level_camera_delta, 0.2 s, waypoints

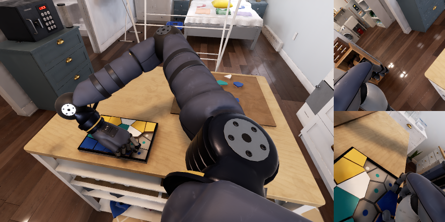R -147 475 294, 1 100 0, 97 -1 -25, 28, tips 16 19 107, 16 78 109, 6 45 63, -10 43 56, -22 42 51. L -486 264 196, -1 100 0, 88 0 -48, 96, tips 15 12 123, 21 -106 124, 4 -106 125, -13 -107 122, -28 -104 102. Base. Head -61 44. Camera 496, 0 70 72, 100 0 0

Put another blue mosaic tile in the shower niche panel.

R500501500500500500497t500500500i501499500m500500500r500500500l501500500 L500500500 B500500500 E500500
